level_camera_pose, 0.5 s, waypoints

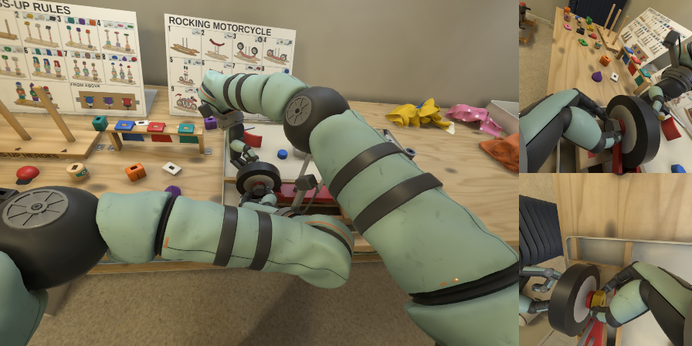R 38 361 346, 73 11 -68, -16 99 -1, 11, tips 13 23 104, 13 56 105, 5 37 53. L 45 360 281, 14 40 91, 93 -38 2, 9, tips 14 -24 104, 13 -54 105, 6 -37 52. Base. Head -25 31. Camera 456, 9 73 68, 99 -13 0
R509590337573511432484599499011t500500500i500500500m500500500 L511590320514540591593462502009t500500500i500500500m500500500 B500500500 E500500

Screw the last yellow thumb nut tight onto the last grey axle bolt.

R510591336573511432484599498013t500499500i500501500 L511590320514539591593462502000t501471486i505529485 E501500
